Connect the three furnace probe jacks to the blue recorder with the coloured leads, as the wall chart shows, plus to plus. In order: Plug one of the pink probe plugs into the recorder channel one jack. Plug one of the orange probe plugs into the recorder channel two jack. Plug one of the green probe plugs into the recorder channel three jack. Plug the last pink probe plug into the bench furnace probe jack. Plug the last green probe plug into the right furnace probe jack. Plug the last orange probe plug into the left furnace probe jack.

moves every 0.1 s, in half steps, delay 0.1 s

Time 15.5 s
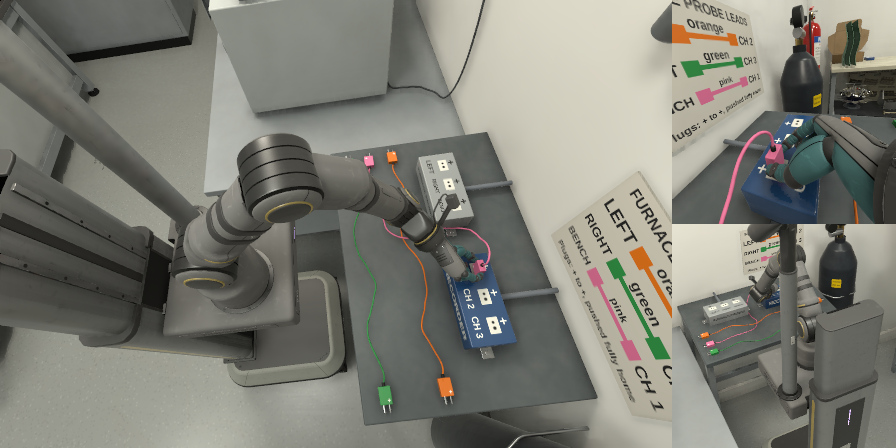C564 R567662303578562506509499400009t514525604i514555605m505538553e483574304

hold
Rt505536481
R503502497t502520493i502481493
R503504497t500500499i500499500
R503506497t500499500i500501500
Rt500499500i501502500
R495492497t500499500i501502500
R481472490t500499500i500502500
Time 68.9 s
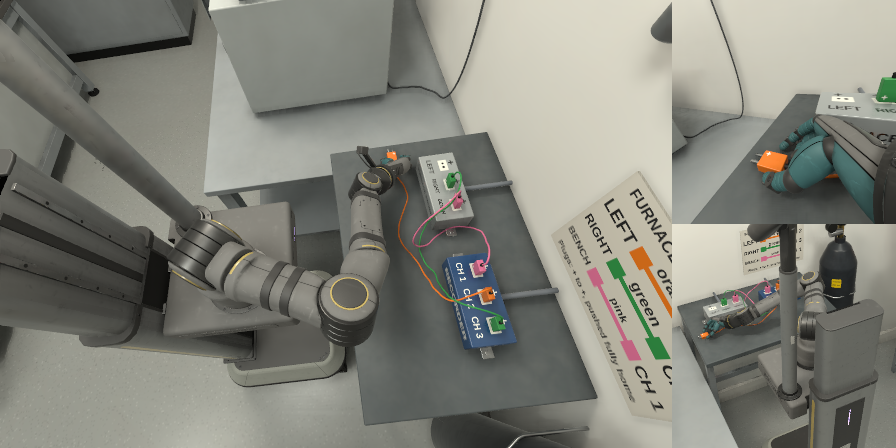C564 R531678388491564576599500512020t513516604i513563606m505536562e500621275

R500502500t500504500i500494500
Rt500504500i500493500
Rt500504500i500493500
Rt500504500i500493500
Rt500501500i500496499
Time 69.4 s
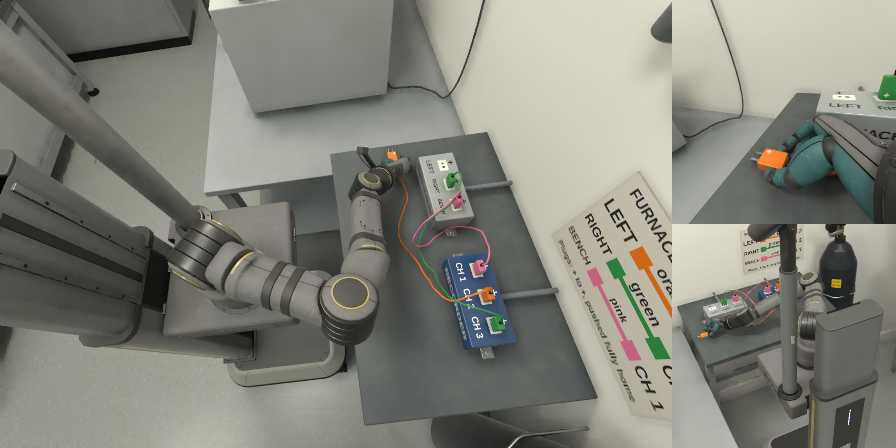C564 R531678388491564576599500512013t513520605i513555606m505536562e500621275

Rt500505499i501493498m500500499
R500490500t500510497i501490496m500500498
R499472498t500508498i501492497m500500497
R502446496497498497500t500505499i500496499e495452497
R505422490493494492500m500500497e488422492
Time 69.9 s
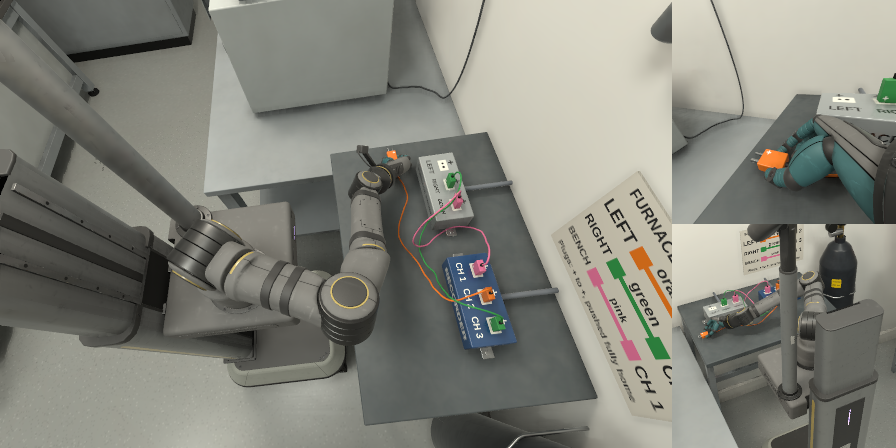C564 R531676388491564576599500512012t513520604i513553605m505536560e500620275

R508410485484484482500
R510412481473470465500m500500498
R511424482462458453500
R511440482455450444500
R513452481452446441500
